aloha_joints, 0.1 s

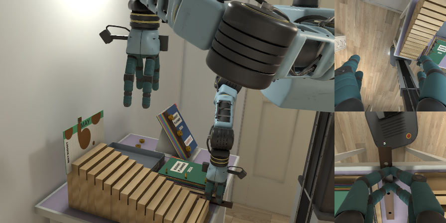R joints 27 33 -95 106 25 -72 12, 207 -82 21, 0 0 -100, 26 96 0, 0, tips 19 -4 129, 19 5 130, -19 6 130, -19 -4 130. L joints 98 58 -80 115 -79 103 -31, 415 218 461, 0 0 -100, 0 -100 0, 112, tips 19 66 131, 19 -66 131, -19 -66 131, -19 66 131. Torso joints 870. Base. Camera 301 895 663, 8 -94 -33, -99 -11 6
[1.712, 1.016, -1.396, 2.009, -1.374, 1.805, -0.548, 1.00, 0.019, 0.066, 0.131, 0.019, -0.066, 0.131, -0.019, -0.066, 0.131, -0.019, 0.066, 0.131, 0.465, 0.582, -1.663, 1.851, 0.431, -1.261, 0.211, 0.00, 0.019, -0.004, 0.129, 0.019, 0.005, 0.130, -0.019, 0.006, 0.130, -0.019, -0.004, 0.130, 0.870, 0.000, 0.000, 0.000]

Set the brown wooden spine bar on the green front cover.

[1.712, 1.016, -1.396, 2.009, -1.375, 1.805, -0.549, 1.00, 0.019, 0.066, 0.131, 0.019, -0.066, 0.131, -0.019, -0.066, 0.131, -0.019, 0.066, 0.131, 0.461, 0.580, -1.665, 1.848, 0.428, -1.259, 0.213, 0.00, 0.019, 0.011, 0.121, 0.019, -0.020, 0.115, -0.019, -0.018, 0.115, -0.019, 0.021, 0.115, 0.870, 0.000, 0.000, 0.000]
